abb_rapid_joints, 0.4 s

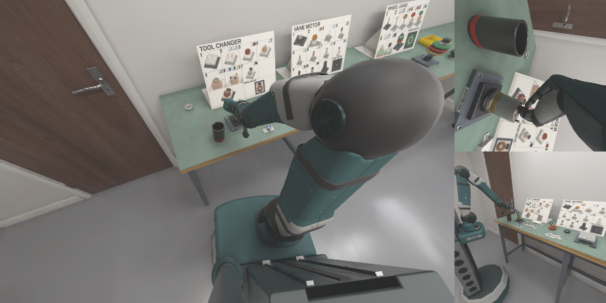R joints -10 3 139 -25 -68, 558 62 982, 70 -44 -56, 53 84 0, 0, tips 16 37 124, 16 58 125, 7 45 63. Torso joints 546. Base. Camera 8 166 1483, 52 -5 -85, -10 -99 0
MoveAbsJ [-10.0,3.1,138.5,-24.9,-67.8], vmax, fine, tool0;
g_MoveTo 0.0;
Set_thumb [16.2,36.8,123.5];
Set_index [15.8,58.2,124.8];
Set_middle [6.6,44.7,62.7];
Set_torso [546.5];
Set_base [0.0,0.0,0.0];

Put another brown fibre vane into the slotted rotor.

g_MoveTo 3.4;
Set_thumb [15.7,33.8,124.0];
Set_index [15.9,60.3,124.9];
Set_middle [6.6,44.2,67.3];
